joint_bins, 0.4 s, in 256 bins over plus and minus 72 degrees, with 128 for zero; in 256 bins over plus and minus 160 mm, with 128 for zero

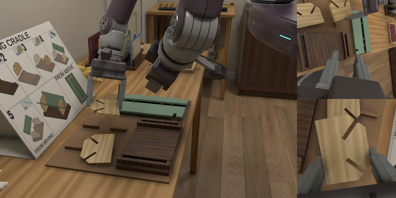R joints 3 68 8 79 59 28 33, 559 -122 86, 18 39 -90, 98 -1 19, 77. L joints 9 51 -4 120 -100 -50 65, 445 81 229, 13 -74 -66, -57 -60 56, 30. Torso joints 809. Base. Camera 567 754 487, -14 -90 -41, -99 15 0

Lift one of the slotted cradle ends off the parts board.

126 108 152 126 148 131 84 182 128 129 126 129 130 127 129 81 127 128 128 128
